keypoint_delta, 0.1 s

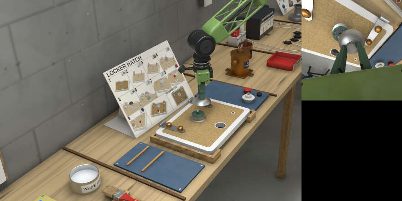R 156 855 1546, 0 100 1, -6 -1 100, 28. Base. Camera 979, -3 48 87, 100 7 0

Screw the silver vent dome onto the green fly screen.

R485498473502500505497500493 B500500500
